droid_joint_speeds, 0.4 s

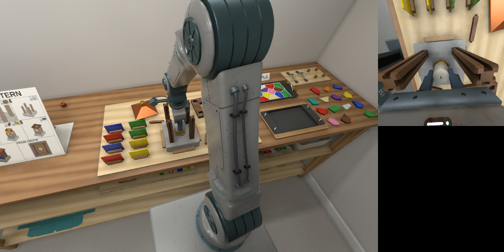R joints -6 17 0 124 -1 39 -80, 456 36 107, 0 -1 -100, 100 -6 0, 36. Torso joints 527. Camera -4 128 682, 60 -18 -78, -29 -96 0

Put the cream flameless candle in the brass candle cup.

[0.00, 0.04, 0.00, 0.01, 0.00, -0.05, 0.00, 0.77, 0.000]
